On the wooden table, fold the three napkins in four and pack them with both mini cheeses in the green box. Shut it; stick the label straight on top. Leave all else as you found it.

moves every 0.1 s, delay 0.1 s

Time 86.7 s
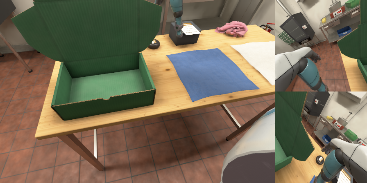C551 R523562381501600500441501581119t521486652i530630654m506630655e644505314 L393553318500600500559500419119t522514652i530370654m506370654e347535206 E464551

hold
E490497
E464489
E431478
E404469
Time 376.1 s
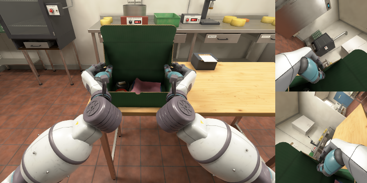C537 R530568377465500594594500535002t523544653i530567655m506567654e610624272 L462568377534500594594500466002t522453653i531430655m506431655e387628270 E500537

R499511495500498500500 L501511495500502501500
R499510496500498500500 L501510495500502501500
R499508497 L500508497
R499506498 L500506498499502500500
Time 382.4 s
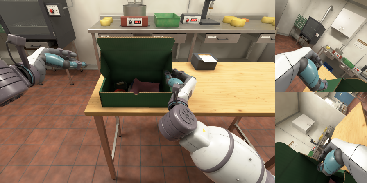C537 R530573375463500593593500537000t522544653i530564655m506566653e613625267 L438555367565536567570507429060t522482653i529402655m506402654e337580248 E500537

L500495501499501503500
L500494502499502504500
L500492502498502505500
L500490502498503507500
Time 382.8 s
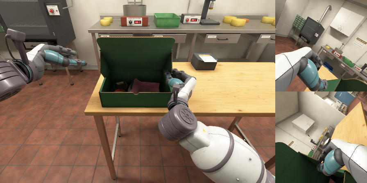C537 R530573375463500593593500537000t522544653i530564655m506566653e613626267 L438553368564541565568509427060t522482653i529402655m506402654e337577250 E500537

L501488503498504508500e498485508
L501486503497504508500e499484510
L501484503497504509500
L501482504497505511500
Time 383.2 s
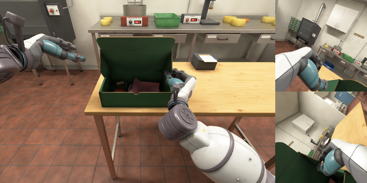C537 R530573375463500593593500537000t522544653i530564655m506566653e613626267 L439548368562549561563514424060t522482653i529402655m506402654e336573253 E500537

L502482505496506512500
L502481506495506513500
L503481506496506513500
L503481506496506513500
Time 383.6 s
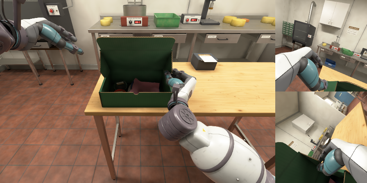C537 R530573375463500593593500537000t522544653i530564655m506566653e613626267 L439541370557564552553520418060t522482653i529402655m506402654e338567260 E500537

L505482506496506513500
L508481507496506513500
L512481507496506513500
L515480507496506513500e518479532
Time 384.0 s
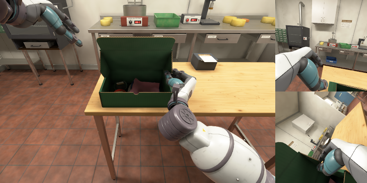C537 R530573375463500593593500537000t522544653i530564655m506566653e613626267 L442532373546578542540524411060t522482653i529402655m506402654e345559275 E500537

L518481507495506514500
L521482508496506514500
L524483508496506513500
L525486508496506513500
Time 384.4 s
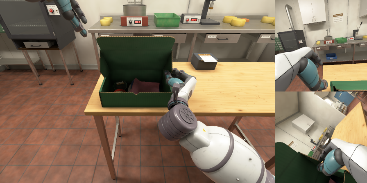C537 R530573375463500593593500537000t522544653i530564655m506566653e612625267 L450525375533589532526524407060t522482653i529402655m506402654e355550289 E500537

Rt500511496m500498499 L526489507496506513500
L528492507496505512500
L530495507497505511500e529480525
L534497507498504510500e529480523
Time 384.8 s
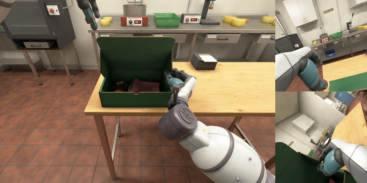C537 R530573375463500593593500537000t522544653i530564655m506566653e612625267 L460522378520595525515522404060t522482653i529402655m506402654e364543299 E500537

L537497507498504508500
L542498507497504508500
L544499507497504508500
L545499505498503508500
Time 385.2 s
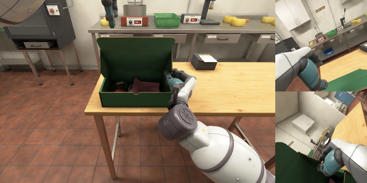C537 R530573375463500593593500537000t522544653i530564655m506566653e613626267 L476521381509598520507519402060t522482653i529402655m506402654e379536309 E500537

L544499504499503507500e538482518
L541500502499503505500
L536502500499502503500
L532506499
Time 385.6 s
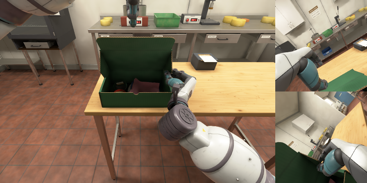C537 R530573375463500593593500537000t522544653i530564655m506566653e612626267 L494521382501599517501517401060t522482653i529402655m506402654e395529318 E500537

L529508498
L525510498
L522510498e515500505
L518509498
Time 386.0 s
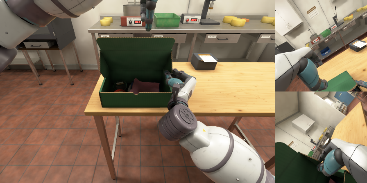C537 R530573375463500593593500537000t522544653i530564655m506566653e612625267 L505524381500599517500517401060t522482653i529402655m506402654e405529322 E500537

L515507497
L512506498
L510505499
L505504498
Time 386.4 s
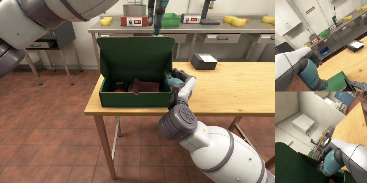C537 R530573375463500593593500537000t522544653i530564655m506566653e613625267 L512527380500599517500517401060t522482653i529402655m506402654e411529324 E500537

L501503497
L499504495e495495498
L500505494e492493497
L500505493e493492497
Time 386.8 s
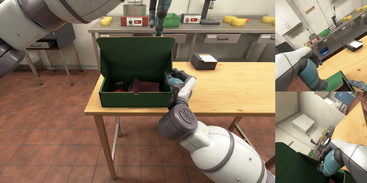C537 R530573375463500593593500537000t522544653i530564655m506566653e613625267 L513529378500598517500517402060t522482653i529402655m506402654e410529323 E500537

L500506492e493493497
L500506492
L500507492
L500508492
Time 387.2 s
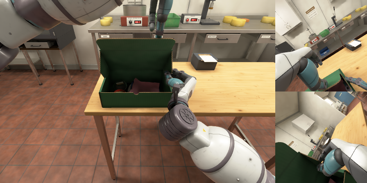C537 R530573375463500593593500537000t522544653i530564655m506566653e613626266 L513532375500598517500517402058t522480653i529402655m506402654e407527322 E500537

L500508493
L500509494t499503500
L500510495t499504500
L500509496t499505500
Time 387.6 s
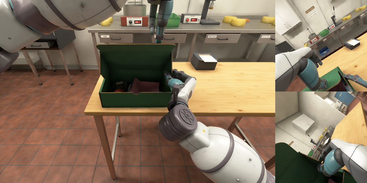C537 R530574375463500593593500537000t521544653i530564655m506565653e613626266 L513534372501599517500517401056t522479653i529402655m506402654e406528322 E500537

L501507498t499506500
L501505499t499507500
hold
hold
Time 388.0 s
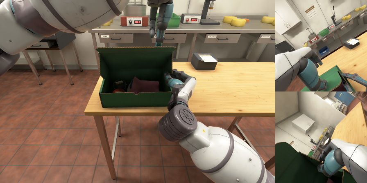C537 R530574375463500593593500537000t520544653i530563655m506565653e613626266 L513535371501599517500517401058t521481653i529402655m506402654e406529322 E500537

Lt499506501
hold
L500504499
L500505497
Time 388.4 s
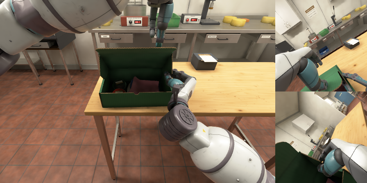C537 R530574375463499593593500537000t520544653i530563655m506565653e613626266 L513535371501599517501517401060t521482653i529402655m506402654e406529322 E500537

Rt504512497i500495498m500499500 L500507495e495496498
L500508495e493493497
L500509495t499504500e493494497
L500510495e493494497
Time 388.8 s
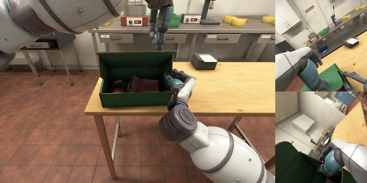C537 R530574375463499593593500537000t520543653i530563654m506565653e613626266 L513537370501599517501517401061t522483654i529402655m506402654e405528322 E500537

Re504496502 L500512496
Rt505513497i499495498 L499512498
L499512499t499502500
L500512499t498501500
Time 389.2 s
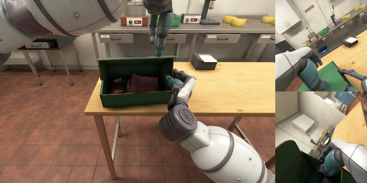C537 R530574375463499593593500537000t520544653i530563654m506565653e613625267 L513541368501599517500517401062t522485653i529402655m506402654e403527321 E500537

L500510499t498500500
L500508500
Rt506513496 Lt499499500
hold
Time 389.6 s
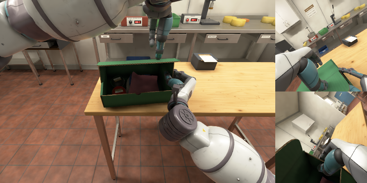C537 R530574375463500593593500537000t520544653i530563654m506565653e613625267 L513543368501599516500516401061t521484653i529402655m506402654e403528321 E500537

hold
Lt499500500
Lt499498500i500502500m500502500
L500502501t500495500i500506500m500505500
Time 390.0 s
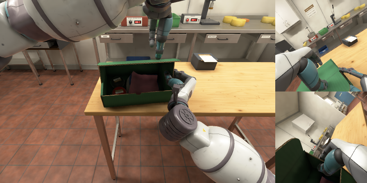C537 R530574375463500593593500537000t521544653i530563654m506565654e613625267 L513543368500599516500516401060t521483653i529402655m506402654e403528321 E500537

L500500502t500492500i500509500m500509500
L500498502t500490500i500511500m500510500
L500496502t500491500i500506500m500505500
L500494503t501498500i500505500m500505500
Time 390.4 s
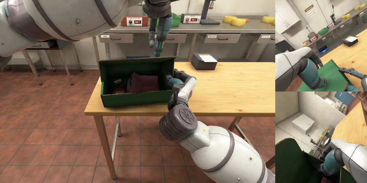C537 R531573375463500593593500537000t522545653i530564655m506565653e613625267 L512542368500599517500517401037t521471653i529413655m506413654e403528321 E500537

L500492503t501498500
L500491503t501501500i500503500m500501500
L499490503t501496499i500505499m500502499
L499489502t501491498i500507498m500503499
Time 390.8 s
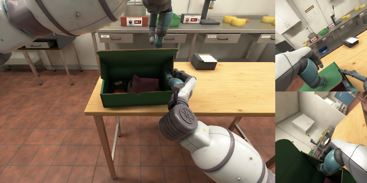C537 R531573375463500593593500537000t524545653i530565655m506566653e613625267 L512539370500599517500517401032t521468653i529416655m506415654e403527321 E500537

L499488500t501491498i500507498m500504499
R499500500500499500500 L498488499t499504502i501496501m500499501
Rt500511496i500492497m500498499 L497488499t499507502m500498501
L497487500e498491498
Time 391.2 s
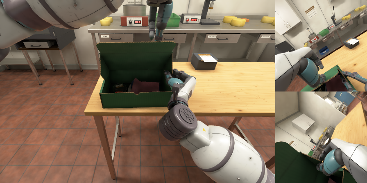C537 R530574375463500593593500537000t524545653i530565655m506566654e613625267 L512534370500599517500517401025t522464652i530419654m506417654e404525321 E500537

L497488499e499490498
L496490499
L496492499
L495493498501500500500
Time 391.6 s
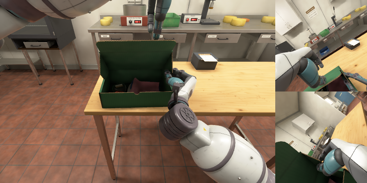C537 R530573375462500593593500538000t524545653i530565655m506566653e613624267 L510529369500599517500517401032t521468653i530416655m506416654e403521320 E500537

L494495496
L493495495501500500500
L493495494501500500500
L492496493501500500500e491493495
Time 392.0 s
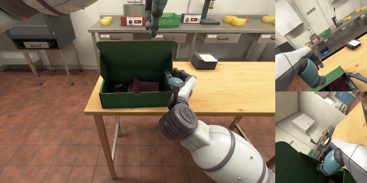C537 R530573375462500593593500538000t524545653i530565655m506566653e613624267 L508526368500598519500519402032t521468653i530416655m506416654e401520319 E500537

Rt499511496 L491497493e486488492
L491497492501500500500e487488492
L492499493e490490493
L493498494e490493494
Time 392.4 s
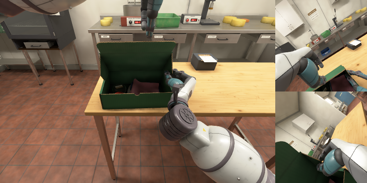C537 R530574375462500593593500538000t524545653i530565655m506566653e614625267 L504526365500598520500520402032t521468653i530416655m506416654e396517316 E500537

L494499495500500500500
Rt498511497 L495498496
L496500497
hold
